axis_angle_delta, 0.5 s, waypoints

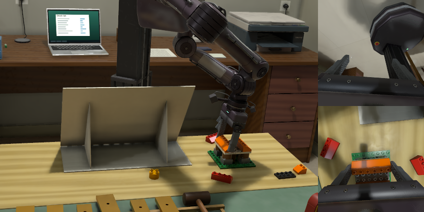R 339 -219 809, -14 -11 -98, -58 81 0, 95. L 183 350 643, -46 -19 -87, 21 -97 11, 110. Base. Camera 642 -1711 1472, -33 88 -34, 93 37 6

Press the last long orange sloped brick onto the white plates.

right position: 0.0 -0.1 -0.1; rotation: 0.48 -0.87 -0.03 0.5; gripper: 10.9
left position: 0.2 -0.1 0.0; rotation: 0.19 0.98 0.00 0.1
base: 0.0 0.0 0.0
